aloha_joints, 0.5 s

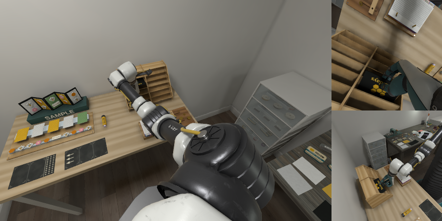R joints 43 22 57 4 -80 -150, 602 -534 157, 66 -59 -47, -35 32 -88, 7, tips 15 35 125, 24 57 126, 6 57 126, -10 40 66, -21 39 60. Torso joints 459. Base. Head -55 48. Camera 38 -70 710, 39 -55 -74, -82 -58 0
[0.750, 0.389, 0.997, 0.074, -1.396, -2.621, 0.07, 0.015, 0.035, 0.125, 0.024, 0.057, 0.126, 0.006, 0.057, 0.126, -0.010, 0.040, 0.066, -0.021, 0.039, 0.060, 0.459, 0.000, 0.000, 0.000, -0.956, 0.836]

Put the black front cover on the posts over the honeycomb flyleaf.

[0.683, 0.395, 1.123, 0.069, -1.440, -2.598, 0.00, 0.016, 0.046, 0.121, 0.023, 0.049, 0.124, 0.006, 0.050, 0.123, -0.010, 0.040, 0.064, -0.021, 0.039, 0.058, 0.459, 0.000, 0.000, 0.000, -0.955, 0.836]
